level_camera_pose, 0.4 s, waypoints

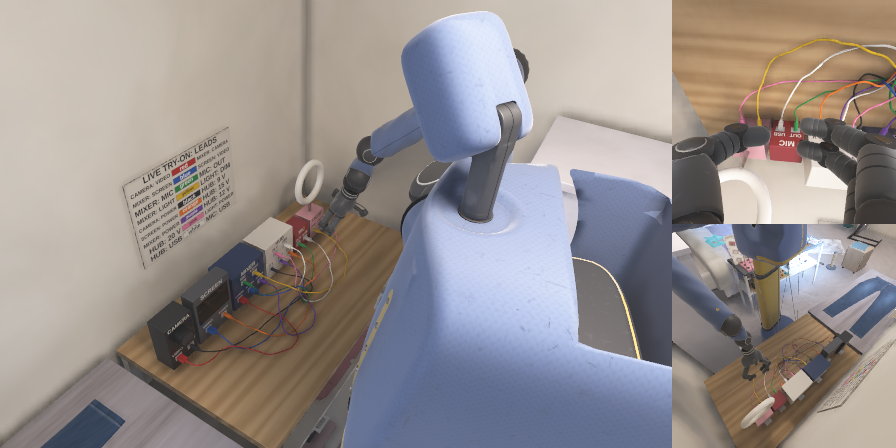R 32 1064 1362, -27 93 25, -55 6 -83, 33, tips 0 -28 159, 15 27 160, -15 27 160. Base. Camera 1234, 3 61 79, 100 -4 0
R508766591473593525445506417033t500500500i500500500m500500500 B500500500

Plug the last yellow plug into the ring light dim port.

R500752572459587528447502415033m500500501
